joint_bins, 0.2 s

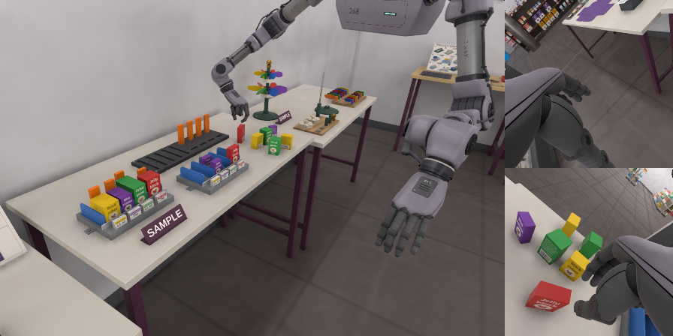R joints -28 58 77 97 -79 -135, 143 -550 131, 1 1 -100, -32 95 0, 30, tips 15 24 125, 22 69 125, 5 70 125, -11 40 66, -27 38 59. L joints 0 21 100 19 -62 4, 487 386 220, 0 0 -100, -100 0 0, 96, tips 15 12 123, 26 -105 124, 5 -106 125, -16 -106 122, -40 -102 103. Torso joints 740. Base. Camera 1101 571 660, -60 -64 -47, -74 67 4

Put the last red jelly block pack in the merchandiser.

136 116 118 97 111 95 80 128 128 128 128 128 128 128 128 128 128 128 128 128 128 128 128 128 128 128 128 128 255 128 128 128 128 128 128 128 128 128 128 128 128 128 128 128 128 128 128 128
